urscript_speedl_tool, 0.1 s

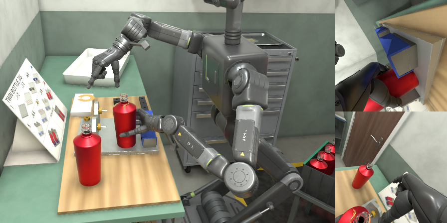R -204 477 1097, -16 98 -14, -74 -21 -65, 72, tips 15 -12 123, 15 106 124, 6 44 74, -10 40 66, -22 39 59. L -137 664 1116, -95 30 -8, 7 -3 -100, 70, tips 16 -3 125, 21 -90 128, 4 -86 126, -13 -90 122, -29 -100 105. Base. Camera 762, 2 46 89, 100 -5 0

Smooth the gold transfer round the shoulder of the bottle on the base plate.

speedl(in_tool([0.032, 0.008, 0.003, 0.00, 0.00, 0.00]), a=5) # right
rq_move(65) # right
set_thumb([0.000, 0.000, 0.000]) # right
set_index([0.000, 0.000, 0.000]) # right
set_middle([0.000, 0.000, 0.000]) # right
set_ring([0.000, 0.000, 0.000]) # right
set_little([0.000, 0.000, 0.000]) # right
speedl(in_tool([0.000, 0.000, 0.000, 0.00, 0.00, 0.00]), a=5) # left
rq_move(109) # left
set_thumb([0.000, 0.000, 0.000]) # left
set_index([0.006, -0.004, 0.009]) # left
set_middle([0.000, 0.000, 0.000]) # left
set_ring([0.000, 0.028, 0.000]) # left
set_little([0.000, 0.000, 0.000]) # left
set_base([0.000, 0.000, 0.00])
